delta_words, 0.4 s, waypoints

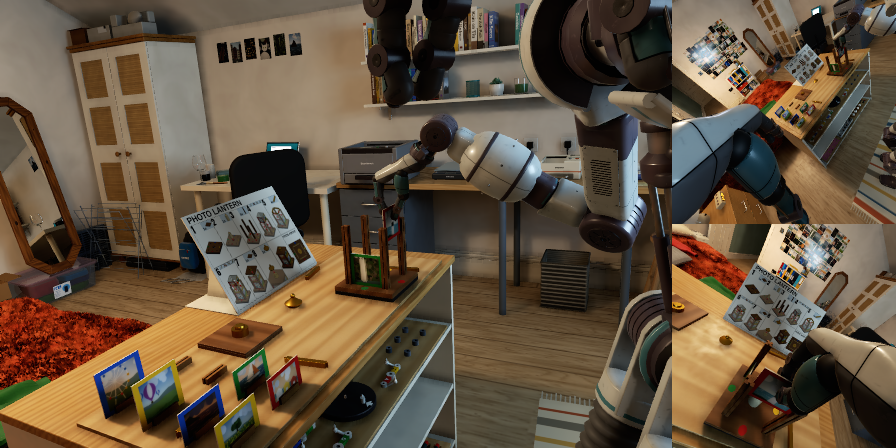R 118 338 1352, -8 99 6, -84 -10 53, 0, tips 20 48 152, 33 64 154, 8 65 154. L 95 -4 292, 0 100 0, 59 0 -81, 119, tips 22 14 152, 30 -130 154, 6 -130 154. Base. Camera 568, -2 25 97, 100 8 0

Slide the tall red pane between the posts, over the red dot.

R down 81 tipaway 1t502521492i498489495m500492495 L right 0 B500500500
